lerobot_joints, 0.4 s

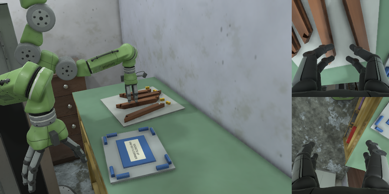R joints -13 33 45 30 127 139 51, 632 -65 205, 0 0 -100, 0 100 0, 126, tips 18 -74 147, 18 74 147, -18 74 147, -18 -74 147. L joints 66 -30 76 57 47 -129 128, 230 532 78, 0 -1 -100, 85 -53 1, 38, tips 18 31 146, 18 -24 146, -18 -24 146, -18 24 146. Torso joints 780. Base. Camera 1204 -241 653, -68 61 -42, 69 73 -5
{"right_j1.pos": -13.4, "right_j2.pos": 33.2, "right_j3.pos": 45.3, "right_j4.pos": 29.7, "right_j5.pos": 127.1, "right_j6.pos": 138.5, "right_j7.pos": 50.6, "right_grip.pos": 100, "right_thumb_x.pos": 18.4, "right_thumb_y.pos": -73.8, "right_thumb_z.pos": 146.7, "right_index_x.pos": 18.4, "right_index_y.pos": 73.6, "right_index_z.pos": 146.7, "right_middle_x.pos": -18.4, "right_middle_y.pos": 73.6, "right_middle_z.pos": 146.7, "right_ring_x.pos": -18.4, "right_ring_y.pos": -73.6, "right_ring_z.pos": 146.7, "left_j1.pos": 66.4, "left_j2.pos": -30.4, "left_j3.pos": 75.9, "left_j4.pos": 57.2, "left_j5.pos": 46.7, "left_j6.pos": -128.9, "left_j7.pos": 128.2, "left_grip.pos": 30, "left_thumb_x.pos": 18.4, "left_thumb_y.pos": 30.6, "left_thumb_z.pos": 146.5, "left_index_x.pos": 18.4, "left_index_y.pos": -23.8, "left_index_z.pos": 145.7, "left_middle_x.pos": -18.4, "left_middle_y.pos": -23.8, "left_middle_z.pos": 145.7, "left_ring_x.pos": -18.4, "left_ring_y.pos": 23.8, "left_ring_z.pos": 145.7, "t1.pos": 779.6, "forward.pos": 0.0, "left.pos": 0.0, "turn_left.pos": 0.0}

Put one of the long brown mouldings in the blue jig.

{"right_j1.pos": -13.4, "right_j2.pos": 33.3, "right_j3.pos": 45.2, "right_j4.pos": 29.6, "right_j5.pos": 127.2, "right_j6.pos": 138.5, "right_j7.pos": 50.6, "right_grip.pos": 100, "right_thumb_x.pos": 18.4, "right_thumb_y.pos": -73.8, "right_thumb_z.pos": 146.7, "right_index_x.pos": 18.4, "right_index_y.pos": 73.6, "right_index_z.pos": 146.7, "right_middle_x.pos": -18.4, "right_middle_y.pos": 73.6, "right_middle_z.pos": 146.7, "right_ring_x.pos": -18.4, "right_ring_y.pos": -73.6, "right_ring_z.pos": 146.7, "left_j1.pos": 72.5, "left_j2.pos": -27.3, "left_j3.pos": 73.4, "left_j4.pos": 54.5, "left_j5.pos": 44.6, "left_j6.pos": -125.9, "left_j7.pos": 128.7, "left_grip.pos": 33, "left_thumb_x.pos": 18.4, "left_thumb_y.pos": 29.0, "left_thumb_z.pos": 146.8, "left_index_x.pos": 18.4, "left_index_y.pos": -29.3, "left_index_z.pos": 147.0, "left_middle_x.pos": -18.4, "left_middle_y.pos": -29.3, "left_middle_z.pos": 147.0, "left_ring_x.pos": -18.4, "left_ring_y.pos": 29.3, "left_ring_z.pos": 147.0, "t1.pos": 779.6, "forward.pos": 0.0, "left.pos": 0.0, "turn_left.pos": 0.0}
